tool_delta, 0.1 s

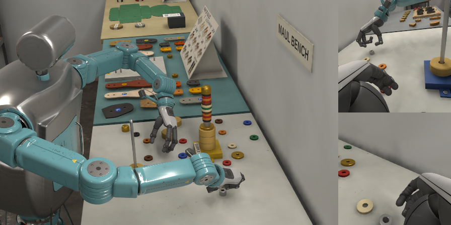R 122 873 1268, -13 87 49, 96 -2 28, 24, tips 16 20 106, 17 73 107, 6 43 74. L -81 848 1520, -40 87 -30, -60 0 80, 67, tips 14 -5 124, 22 -88 126, 4 -88 125. Base. Camera 902, -2 43 90, 100 5 0

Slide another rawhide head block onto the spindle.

R500500500500500500499t500500500i500500500m500500500 L465531475500500501501t500500500i500500500m500500500
